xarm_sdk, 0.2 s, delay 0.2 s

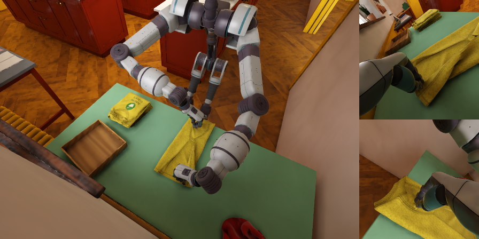R 535 163 58, -1 1 -100, 0 100 1, 0, tips 20 53 153, 30 64 155, 6 61 155. L 871 258 42, 1 0 -100, 0 100 0, 0, tips 20 -50 154, 30 -60 154, 5 -64 154. Base. Camera 1131 350 974, -51 -26 -82, -48 88 2
right.set_servo_cartesian([534.5, 163.1, 57.6, 179.4, -0.3, -179.8])
right.set_gripper_position(0)
right.move_thumb(20.1, 53.4, 153.3)
right.move_index(30.4, 63.6, 154.6)
right.move_middle(6.0, 60.8, 155.0)
left.set_servo_cartesian([871.1, 258.4, 42.5, -179.9, 0.3, -179.8])
left.set_gripper_position(0)
left.move_thumb(19.9, -49.9, 153.9)
left.move_index(29.8, -60.4, 154.2)
left.move_middle(5.3, -63.6, 154.2)
base.move(0.0, 0.0, 0.0)

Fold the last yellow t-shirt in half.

right.move_thumb(23.8, 72.5, 145.2)
right.move_index(29.1, 51.5, 149.8)
right.move_middle(6.4, 54.4, 151.2)
left.set_servo_cartesian([871.6, 237.1, 50.5, -180.3, 0.1, -180.3])
left.move_thumb(23.6, -72.4, 145.6)
left.move_index(28.9, -49.0, 149.5)
left.move_middle(6.6, -58.1, 151.6)
base.move(-0.1, 0.0, 0.0)
